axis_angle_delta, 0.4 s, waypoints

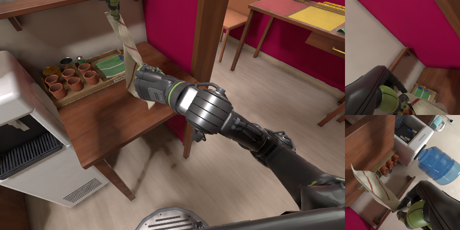R 460 -10 259, 99 -7 -13, 5 98 -17, 0, tips 12 38 124, 18 49 123, 6 45 63, -10 43 56, -22 41 51. L 601 73 359, 36 10 -93, -93 8 -35, 0, tips 15 -40 124, 17 -54 125, 6 -45 63, -10 -43 56, -22 -42 51. Base. Head -8 52. Camera 97 -11 535, 61 -9 -79, -14 -99 0

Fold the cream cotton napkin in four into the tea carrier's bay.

right position: -0.4 0.5 0.9; rotation: 0.12 0.86 0.49 11.5; thumb: 0.5 1.3 -0.5; index: 0.1 -0.7 -0.3; middle: 0.0 0.0 0.0; ring: 0.0 0.0 0.0; little: 0.1 -0.1 0.1
left position: 1.0 1.4 -2.1; rotation: 0.32 0.25 -0.91 15.2; thumb: 0.1 -1.1 -0.4; index: 0.1 1.0 -0.4; middle: 0.0 0.0 0.0; ring: 0.0 0.0 0.0; little: 0.0 0.0 0.0
base: 0.0 0.0 0.0
head: -0.1 -0.1
